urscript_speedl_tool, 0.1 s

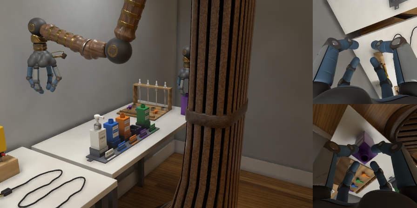R 211 544 1978, 0 100 0, -61 0 -79, 50, tips 0 -35 179, 35 0 179, 0 35 179, -35 0 179. L -527 357 1379, 0 100 0, 99 0 -10, 50, tips 0 35 178, 34 0 179, 0 -35 179, -35 0 179. Base. Camera 698, 0 30 95, 100 0 0

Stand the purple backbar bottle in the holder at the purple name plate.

speedl(in_tool([0.000, 0.000, 0.000, 0.00, 0.00, 0.00]), a=5) # right
rq_move(190) # right
set_thumb([0.000, 0.000, 0.000]) # right
set_index([0.000, 0.000, 0.000]) # right
set_middle([0.000, 0.000, 0.000]) # right
set_ring([0.000, 0.000, 0.000]) # right
speedl(in_tool([0.000, 0.000, 0.000, 0.00, 0.00, 0.00]), a=5) # left
rq_move(189) # left
set_thumb([0.000, 0.000, 0.000]) # left
set_index([0.000, 0.000, 0.000]) # left
set_middle([0.000, 0.000, 0.000]) # left
set_ring([0.000, 0.000, 0.000]) # left
set_base([0.000, 0.000, 0.00])
